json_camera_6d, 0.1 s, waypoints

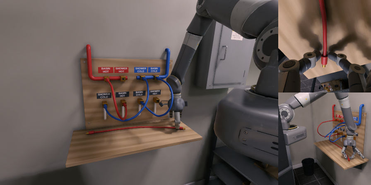R 235 202 859, 8 98 17, 19 -19 96, 16, tips 0 -21 176, 30 125 157, 0 18 178, -30 125 157. Camera 435, 3 -97 -25
{"arm": {"position": [0.235, 0.202, 0.859], "rotation": [-0.979, 0.048, 0.198, 0.186, -0.185, 0.965], "gripper": 0.016, "thumb": [0.000, -0.021, 0.176], "index": [0.030, 0.125, 0.157], "middle": [0.000, 0.018, 0.178], "ring": [-0.030, 0.125, 0.157]}}

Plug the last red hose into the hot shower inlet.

{"arm": {"position": [0.236, 0.210, 0.860], "rotation": [-0.979, 0.047, 0.197, 0.185, -0.188, 0.964], "gripper": 0.005, "thumb": [0.000, -0.016, 0.176], "index": [0.030, 0.124, 0.157], "middle": [0.000, 0.013, 0.178], "ring": [-0.030, 0.124, 0.157]}}
